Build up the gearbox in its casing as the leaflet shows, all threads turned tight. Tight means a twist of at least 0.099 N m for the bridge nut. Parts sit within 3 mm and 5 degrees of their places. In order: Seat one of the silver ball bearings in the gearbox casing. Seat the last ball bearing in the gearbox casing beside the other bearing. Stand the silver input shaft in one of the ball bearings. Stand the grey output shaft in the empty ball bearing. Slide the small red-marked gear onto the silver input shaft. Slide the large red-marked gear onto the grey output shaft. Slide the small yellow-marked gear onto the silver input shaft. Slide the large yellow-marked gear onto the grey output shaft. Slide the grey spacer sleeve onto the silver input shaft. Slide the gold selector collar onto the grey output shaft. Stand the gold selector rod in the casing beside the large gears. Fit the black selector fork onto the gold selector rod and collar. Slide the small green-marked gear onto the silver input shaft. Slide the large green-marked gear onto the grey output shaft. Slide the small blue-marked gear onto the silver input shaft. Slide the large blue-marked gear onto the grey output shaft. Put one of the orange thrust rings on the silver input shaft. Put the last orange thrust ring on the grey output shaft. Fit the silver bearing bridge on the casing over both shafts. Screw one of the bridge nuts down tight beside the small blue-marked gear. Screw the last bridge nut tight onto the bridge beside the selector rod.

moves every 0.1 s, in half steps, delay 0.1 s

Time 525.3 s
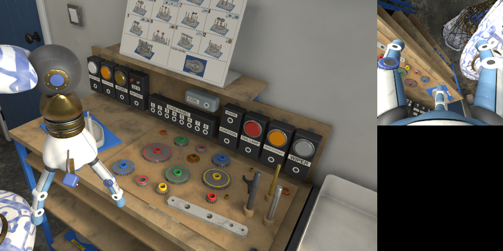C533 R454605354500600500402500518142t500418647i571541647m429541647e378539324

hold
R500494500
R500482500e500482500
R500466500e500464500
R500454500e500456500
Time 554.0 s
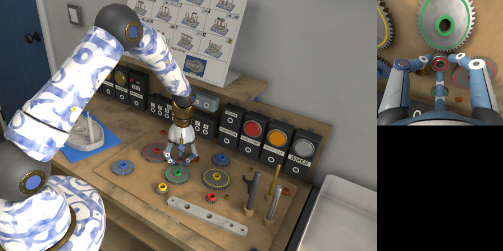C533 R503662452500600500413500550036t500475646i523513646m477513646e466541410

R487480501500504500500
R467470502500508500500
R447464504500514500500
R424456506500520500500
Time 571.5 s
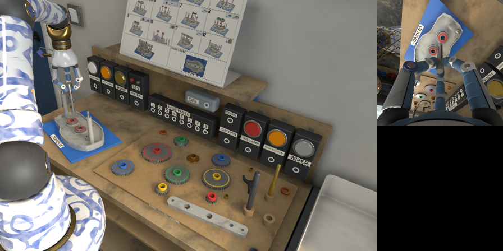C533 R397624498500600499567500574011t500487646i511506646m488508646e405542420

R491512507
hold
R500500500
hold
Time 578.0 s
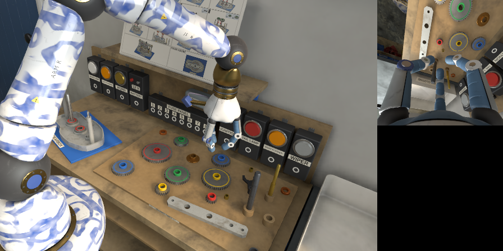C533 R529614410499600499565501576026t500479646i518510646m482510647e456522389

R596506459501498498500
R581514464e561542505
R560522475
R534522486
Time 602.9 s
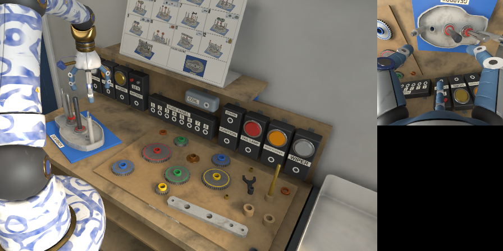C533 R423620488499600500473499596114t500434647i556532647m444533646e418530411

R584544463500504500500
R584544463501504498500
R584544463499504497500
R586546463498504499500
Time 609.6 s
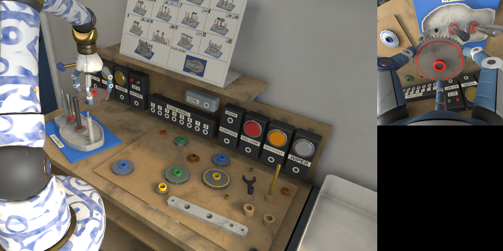C533 R424620485500600500486500599099t500441647i549528646m451528647e417528409

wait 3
R487496501
R473496504
R457496506
R445498508e470510505
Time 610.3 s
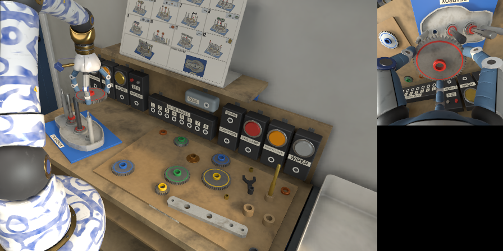C533 R421620485500600500486500599099t500441647i549528646m451528647e416529409

R442498509
R446498511
R463502507
R480506503
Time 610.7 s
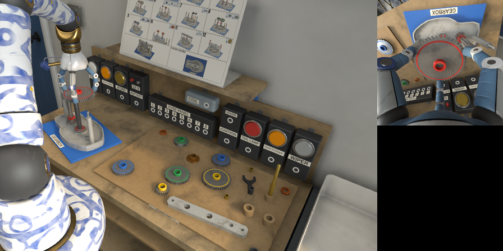C533 R409621487501600500486500599099t500441647i549528646m451528647e410531411

R492506499
R498504499
R500504500
R501506498
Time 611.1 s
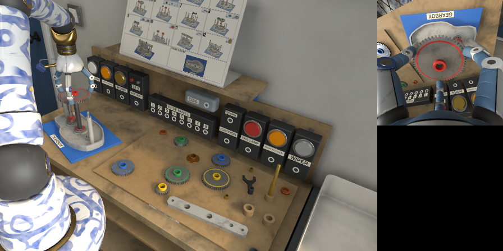C533 R406623488500600500486500599099t500441647i549528646m451528647e409532411

R501510498
R501514498
R501522498
R500534500
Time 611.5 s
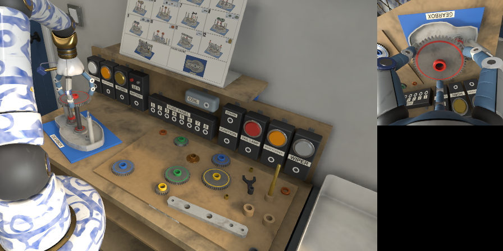C533 R406627488500600500486500599099t500441647i549528646m451528647e409534413

R501550498
R501562498
R501560498
R501552498
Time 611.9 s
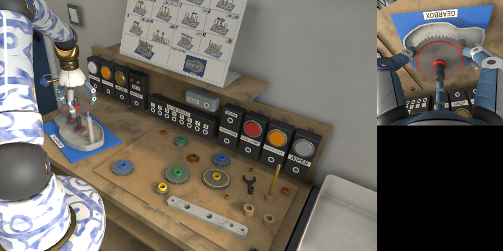C533 R406639488500600500486500599099t500441647i549528646m451528647e408538417

R501536498
R500520500i470486495m529482495
R499512497
R500506500
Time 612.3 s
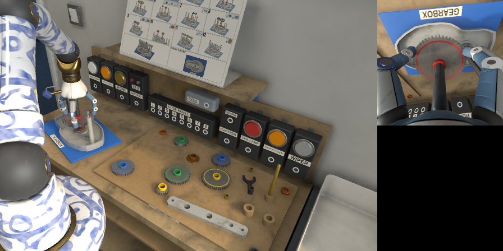C533 R406647488500600500486500599099t500441647i549528646m450528647e408541419

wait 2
R501494498
hold
Ri471485495m531484494
hold
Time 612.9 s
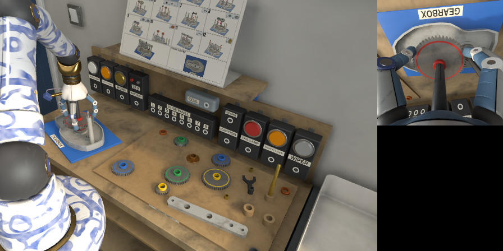C533 R406649488500600500486500599099t500441647i549528646m450528647e408541420

R501498498t500512500i485492499m516491499
R501496498t500499500i499500500m500499500
Ri500501500m499500500
R500492500501500498500t500499500i501501500m499500500
R498494499t500496500i504502500m497502500
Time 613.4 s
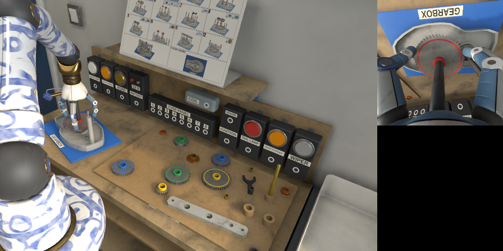C533 R407648488500600500486500599100t500441647i549529646m450528647e408541420

R498494499t500498500
R501494498m498502500
hold
Rm500501500
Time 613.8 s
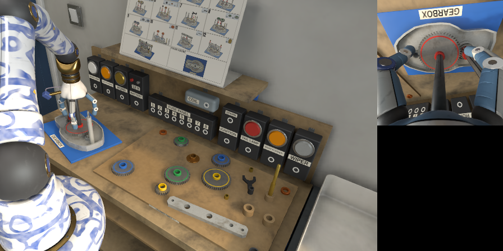C533 R406647488501600500486500599106t500438647i552530647m447529647e408540419

hold
hold
R500482500t500507500i495497500m505498500
R500462500t500512500i490494500m510495500
R500440500t500511500i489494500m510494500
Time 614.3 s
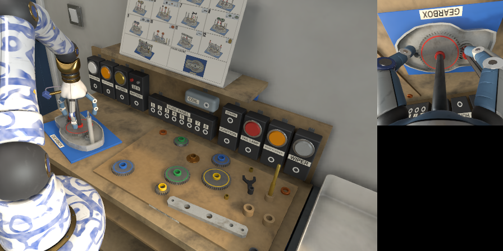C533 R406644488501600500486500599100t500442647i550529647m450529647e408539417

R500422500t500507500i490494500m510494500
R503410497t500504500i490494500m510494500
R510406491t500504500i490494500m510494500
R532422474499506502500t500507500i490494500m510494500
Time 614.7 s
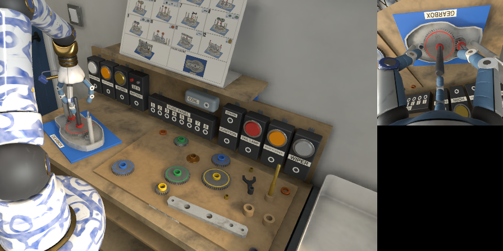C533 R407627487501600501486499599073t500452647i537522647m462522647e410532411

R555446455499512502500t500512500i496497500m504497500
R571478442498520499500t500512500i496498500m505497500e521462453
R577504438498526499500t500504499i493496498m508496498e518470460
R577520436498528499500t500502500i498499500m502499500
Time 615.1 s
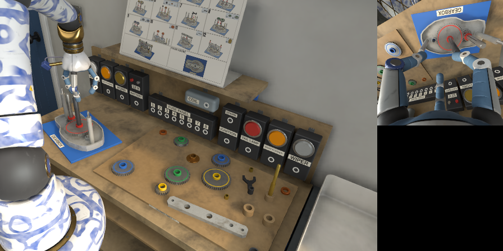C533 R417618479500600501495499600056t500464647i531518647m469518647e414525403

R580526435498528499500t500505499i495497499m505497499
R578526434498530499500t500513497i489493496m511493496
R577526436498530499500t500501500i499500500m501500500
R577528436500528500500i505503502m494503502
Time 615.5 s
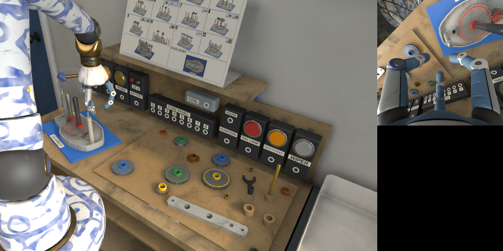C533 R434623465500600501516499599039t500471645i523513645m477513645e419519395

R577526438500528500500t500494502
R577526436498528499500
R577526436498528499500i502501500
R577526436498528499500
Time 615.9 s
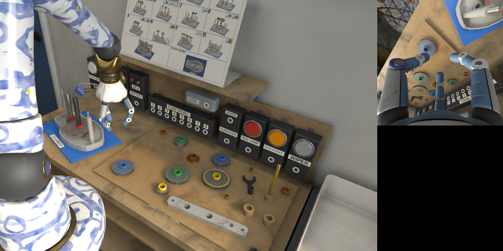C533 R450629451500600501537499593049t500467647i528516647m472516647e425517391

R575526437498528499500
R575526437500528500500e520502504
R577528436501528498500
R577528436499528497500
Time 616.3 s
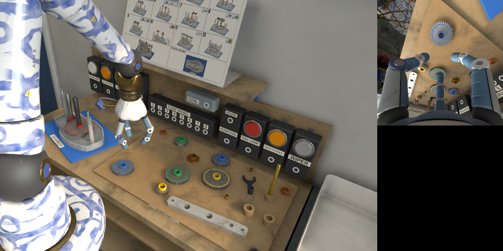C533 R469636435499600501558500581050t500467647i529516646m471516647e432517391

R577532438498528499500
R573542441498528499500
R566550444498526499500
R546552460501516498500
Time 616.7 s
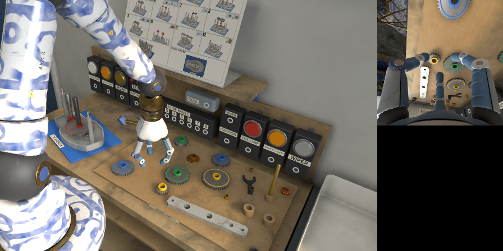C533 R483642424500600500572500569050t500467647i529516646m471516647e438519394

R529550477501504498500
R513538488
R504524495
R501510498
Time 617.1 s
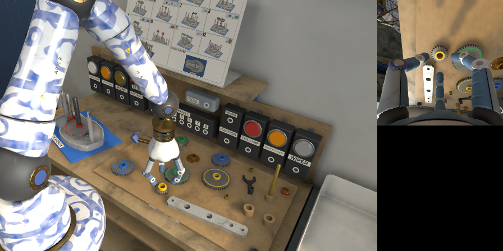C533 R490653418500600500576500564050t500467647i529516646m471516647e447524399

R500502500
hold
hold
R500500500
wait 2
R498510499
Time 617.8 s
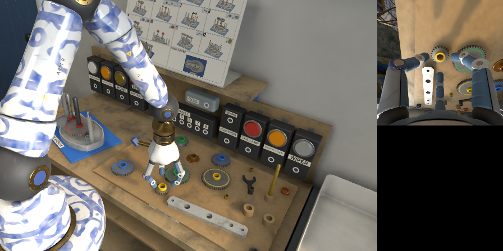C533 R491655418500600500576500565050t500467647i529516646m471516647e448525400

R498520499
R498530499
R500532500
R500526500
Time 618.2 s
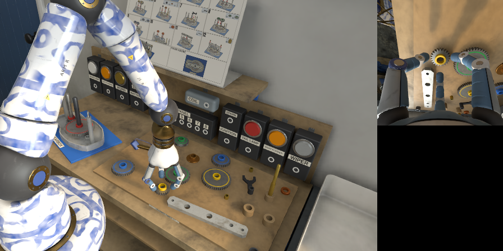C533 R490659417500600500576500564050t500467647i529516646m471516647e450527402

R500520500
R498514499
R500508500
hold
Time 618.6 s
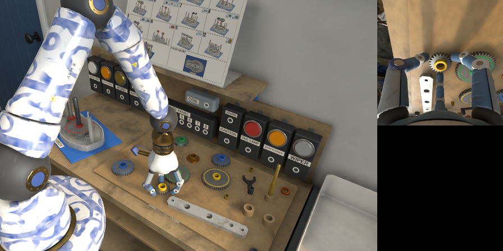C533 R490663417500600500576500565050t500467647i529516646m471516647e453529404

hold
Rt500505500i496498500m505498500
hold
Rt500505500i496498500
Rt500505500i496498500m505497500
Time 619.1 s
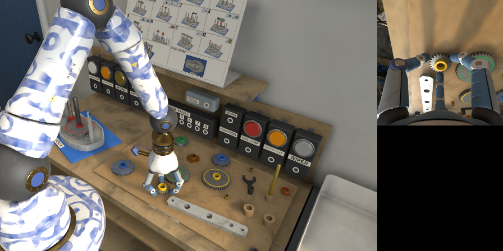C533 R490663417500600500576500565044t500470647i526515646m474515647e453529404

Rt500506500i501500500m504497500
Rt500506500i501500500m504497500
Rt500502499i498499499m502499499
Rt500505498i493496498m506496497
Rt500508496i488493496m511493495
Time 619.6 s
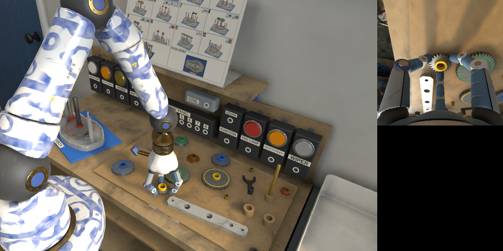C533 R490663417500600500576500565040t500473647i526515646m476514647e453529404

Rt500511496i487493495m513492495
R500498500
R500486500t500509497i488494496
R496468500t500509497
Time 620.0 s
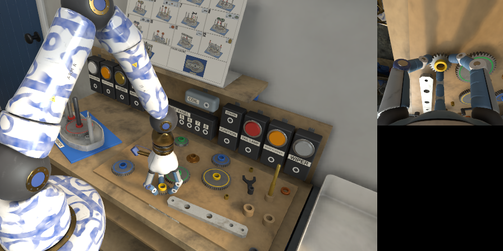C533 R490663417500600500576500565037t500474646i524514646m477513646e453529404

R489448500500502500500
R469436503
R444434505
R424440506500502500500
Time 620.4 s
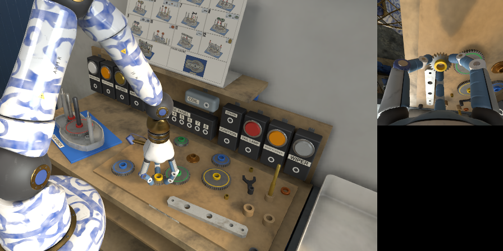C533 R483650418500600501577499564037t500474646i524514646m477513646e441521396

R412450505
R407458506497502501500
R403462506497502501500
R401464510499502502500
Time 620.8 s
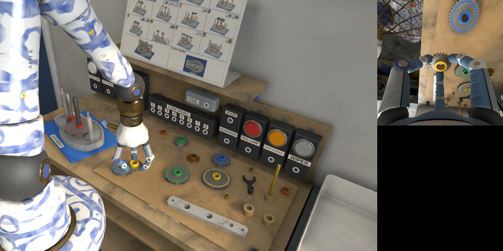C533 R466641419501600500578500563037t500474646i524514646m477513646e432515385

R403464515
R408464525499502502500
R413464538499504502500
R419462551
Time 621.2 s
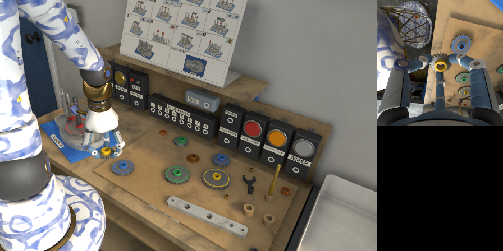C533 R444632425501600500579499561037t500474646i524514646m477513646e426511371

R425460563
R434462573501502503500
R444464579
R452466586499502502500e461514549
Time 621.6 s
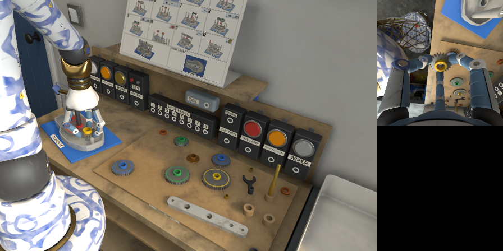C533 R429624440501600500580500560037t500474646i524514646m477513646e422512376

R459468591
R464470594502502501500
R471470594
R473472595502502501500
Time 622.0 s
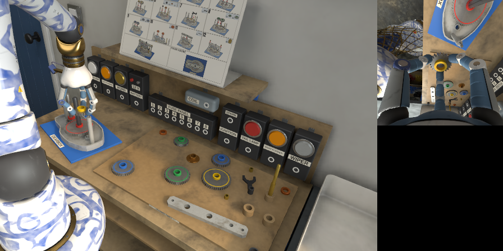C533 R422617460500600499581500559037t500474646i524514646m477513646e414517388

R468476595502502501500
R464484594502502501500
R457496591502502501500
R449512585502502501500
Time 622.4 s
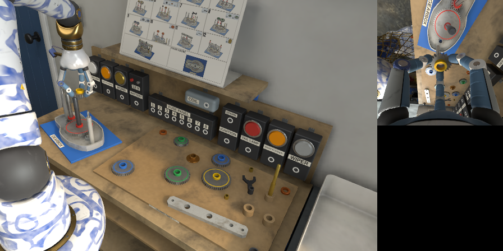C533 R415614478500600499582500558037t500474646i524514646m477513646e410523399

R443530576502502501500
R443538561502502501500
R453538546
R464530531
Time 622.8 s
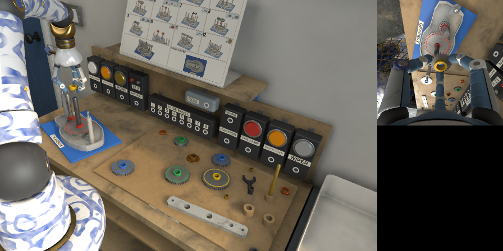C533 R402621494501600499583500556037t500474646i524514646m477513646e403538416

R480520518
R490510509
hold
R500500500502500501500
